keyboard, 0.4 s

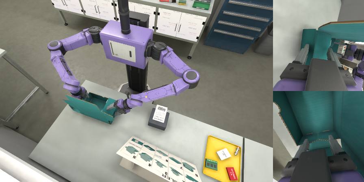R -398 873 445, 0 100 -1, -35 -1 -94, 69. L -182 855 357, -79 61 -7, -60 -76 23, 64. Base. Camera 958, -2 86 51, 100 2 0

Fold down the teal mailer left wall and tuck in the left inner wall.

L> a2 f4 w2 k3 q1 l5 x6
